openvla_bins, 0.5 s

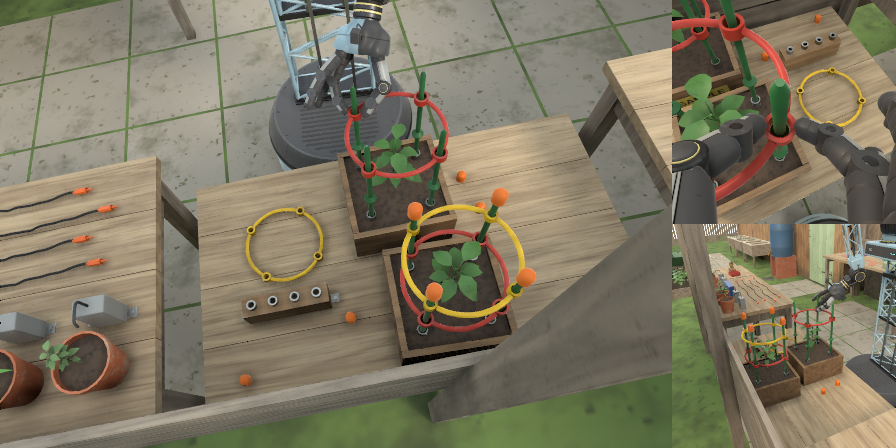R 40 -260 1000, -13 93 33, -95 -21 22, 24, tips 0 -28 176, 30 93 177, 0 19 178, -30 94 177. Base. Camera 1158, -11 -42 -90

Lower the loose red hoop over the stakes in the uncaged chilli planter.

133 146 166 128 128 128 16 128 128 128 128 129 127 128 129 128 128 129 128 128 128 128
